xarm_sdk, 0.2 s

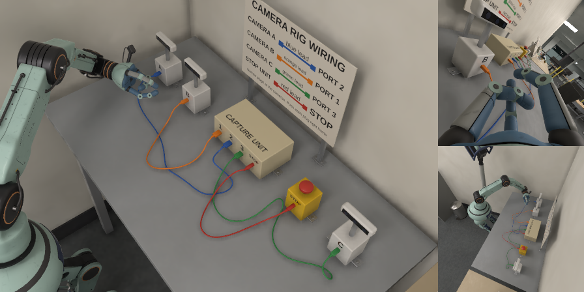R 533 199 966, 48 -87 -5, -87 -48 12, 21, tips 0 28 102, 12 7 146, -12 7 147. Base. Camera 54 -809 2010, 37 51 -77, 81 -59 0
arm.set_servo_cartesian([532.7, 199.4, 965.8, 113.7, -82.5, 5.3])
arm.set_gripper_position(127)
arm.move_thumb(0.0, 28.4, 102.0)
arm.move_index(11.6, 7.1, 146.5)
arm.move_middle(-12.1, 7.0, 146.9)
base.move(0.0, 0.0, 0.0)

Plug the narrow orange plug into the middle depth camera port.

arm.set_servo_cartesian([503.7, 192.0, 996.4, 113.1, -82.5, 5.4])
arm.set_gripper_position(125)
arm.move_thumb(0.0, 28.3, 102.1)
arm.move_index(11.4, 7.1, 146.5)
arm.move_middle(-12.0, 7.0, 146.9)
base.move(0.2, 0.0, 0.0)
